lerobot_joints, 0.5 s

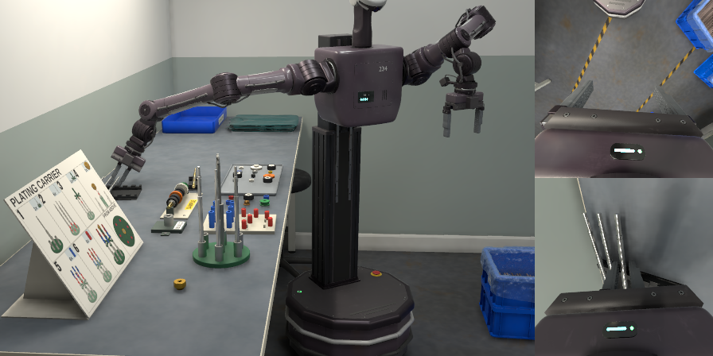R joints 138 92 66 46 50 -11 148, -145 -876 23, 0 -55 -84, 33 79 -52, 18. L joints 129 17 -118 89 -75 37 158, 506 76 231, 0 0 -100, 0 100 0, 110. Torso joints 650. Base. Camera 2021 -1296 659, -87 40 -28, 42 91 -1
{"right_j1.pos": 138.1, "right_j2.pos": 92.5, "right_j3.pos": 66.2, "right_j4.pos": 46.1, "right_j5.pos": 49.8, "right_j6.pos": -11.0, "right_j7.pos": 148.0, "right_grip.pos": 16, "left_j1.pos": 128.9, "left_j2.pos": 16.9, "left_j3.pos": -118.4, "left_j4.pos": 89.4, "left_j5.pos": -75.2, "left_j6.pos": 37.1, "left_j7.pos": 158.0, "left_grip.pos": 100, "t1.pos": 649.7, "forward.pos": 0.0, "left.pos": 0.0, "turn_left.pos": 0.0}

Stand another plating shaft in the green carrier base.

{"right_j1.pos": 138.0, "right_j2.pos": 93.1, "right_j3.pos": 66.3, "right_j4.pos": 44.9, "right_j5.pos": 49.3, "right_j6.pos": -10.5, "right_j7.pos": 148.8, "right_grip.pos": 0, "left_j1.pos": 128.9, "left_j2.pos": 16.9, "left_j3.pos": -118.4, "left_j4.pos": 89.4, "left_j5.pos": -75.2, "left_j6.pos": 37.1, "left_j7.pos": 158.0, "left_grip.pos": 100, "t1.pos": 649.7, "forward.pos": -0.1, "left.pos": 0.0, "turn_left.pos": 0.0}
